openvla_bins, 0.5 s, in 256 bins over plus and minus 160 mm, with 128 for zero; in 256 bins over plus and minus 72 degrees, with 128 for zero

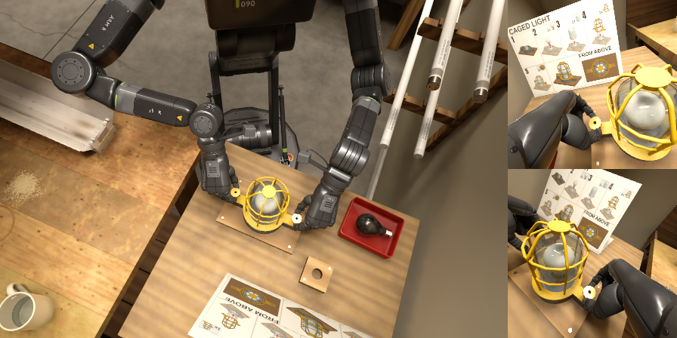R -52 63 928, 30 43 85, -12 90 -41, 11, tips 16 28 124, 16 63 125, 7 45 63, -10 42 56, -22 42 51. L 114 129 905, -38 33 86, 12 -91 40, 10, tips 15 -29 124, 16 -64 126, 6 -45 62, -10 -43 56, -22 -42 51. Base. Camera 947, 4 -40 -91

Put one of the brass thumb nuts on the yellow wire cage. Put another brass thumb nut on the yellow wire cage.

128 129 130 128 128 128 0 128 128 128 128 128 128 128 128 128 128 128 128 128 128 128 129 128 130 128 128 128 0 128 128 128 128 128 128 128 128 128 128 128 128 128 128 128 128 128 128
